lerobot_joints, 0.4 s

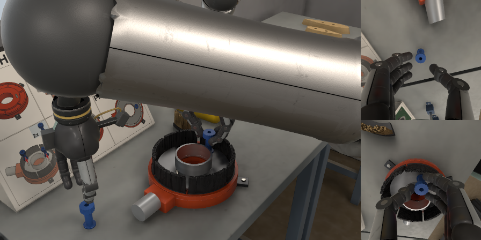R joints 110 15 -109 114 -70 12 0, 427 -28 93, -1 -1 -100, -99 -15 1, 23, tips 0 -20 145, 23 13 145, 0 21 147, -23 14 145. L joints 113 40 -120 100 -72 14 115, 546 248 100, 1 0 -100, -84 55 -1, 34, tips 0 26 145, 23 -25 146, 0 -25 147, -23 -25 147. Torso joints 730. Base. Camera 120 671 593, 40 -75 -53, -88 -48 0
{"right_j1.pos": 110.1, "right_j2.pos": 14.9, "right_j3.pos": -109.2, "right_j4.pos": 114.4, "right_j5.pos": -69.8, "right_j6.pos": 12.4, "right_j7.pos": 0.0, "right_grip.pos": 18, "right_thumb_x.pos": 0.0, "right_thumb_y.pos": -19.6, "right_thumb_z.pos": 144.8, "right_index_x.pos": 23.0, "right_index_y.pos": 12.7, "right_index_z.pos": 145.3, "right_middle_x.pos": 0.0, "right_middle_y.pos": 20.6, "right_middle_z.pos": 147.4, "right_ring_x.pos": -23.0, "right_ring_y.pos": 13.9, "right_ring_z.pos": 144.9, "left_j1.pos": 113.1, "left_j2.pos": 39.9, "left_j3.pos": -119.6, "left_j4.pos": 100.3, "left_j5.pos": -72.5, "left_j6.pos": 14.4, "left_j7.pos": 114.7, "left_grip.pos": 27, "left_thumb_x.pos": 0.0, "left_thumb_y.pos": 26.4, "left_thumb_z.pos": 145.1, "left_index_x.pos": 23.0, "left_index_y.pos": -25.0, "left_index_z.pos": 146.4, "left_middle_x.pos": 0.0, "left_middle_y.pos": -24.8, "left_middle_z.pos": 147.0, "left_ring_x.pos": -23.0, "left_ring_y.pos": -24.6, "left_ring_z.pos": 146.8, "t1.pos": 730.2, "forward.pos": 0.0, "left.pos": 0.0, "turn_left.pos": 0.0}

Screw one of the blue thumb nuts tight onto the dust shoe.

{"right_j1.pos": 109.5, "right_j2.pos": 14.8, "right_j3.pos": -108.7, "right_j4.pos": 114.4, "right_j5.pos": -70.4, "right_j6.pos": 12.1, "right_j7.pos": 48.8, "right_grip.pos": 6, "right_thumb_x.pos": 0.0, "right_thumb_y.pos": -15.1, "right_thumb_z.pos": 143.4, "right_index_x.pos": 23.0, "right_index_y.pos": 14.0, "right_index_z.pos": 145.8, "right_middle_x.pos": 0.0, "right_middle_y.pos": 13.1, "right_middle_z.pos": 145.3, "right_ring_x.pos": -23.0, "right_ring_y.pos": 15.8, "right_ring_z.pos": 145.4, "left_j1.pos": 113.1, "left_j2.pos": 40.0, "left_j3.pos": -119.6, "left_j4.pos": 100.3, "left_j5.pos": -72.4, "left_j6.pos": 14.3, "left_j7.pos": 114.8, "left_grip.pos": 27, "left_thumb_x.pos": 0.0, "left_thumb_y.pos": 27.3, "left_thumb_z.pos": 145.3, "left_index_x.pos": 23.0, "left_index_y.pos": -25.1, "left_index_z.pos": 146.3, "left_middle_x.pos": 0.0, "left_middle_y.pos": -25.2, "left_middle_z.pos": 147.1, "left_ring_x.pos": -23.0, "left_ring_y.pos": -25.0, "left_ring_z.pos": 146.9, "t1.pos": 730.6, "forward.pos": -0.2, "left.pos": 0.0, "turn_left.pos": 0.0}
